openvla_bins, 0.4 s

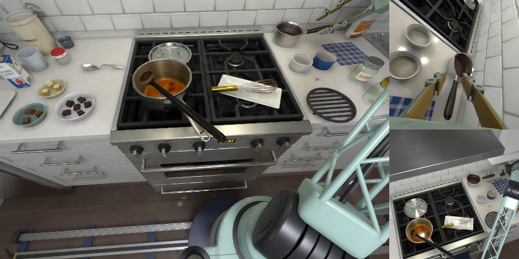R 600 -494 779, -55 8 83, -22 -97 -6, 54. Camera 524, 0 -53 -84

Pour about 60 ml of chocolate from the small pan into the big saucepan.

143 112 142 95 126 162 78
